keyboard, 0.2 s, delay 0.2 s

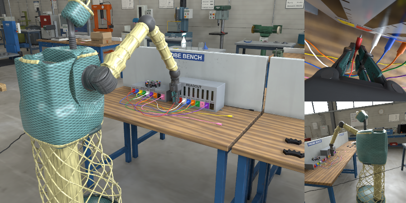R 176 710 2130, 5 100 6, 81 0 -59, 13. Base. Camera 774, -1 32 95, 100 2 0

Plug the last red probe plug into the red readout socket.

> d4 w6 x13
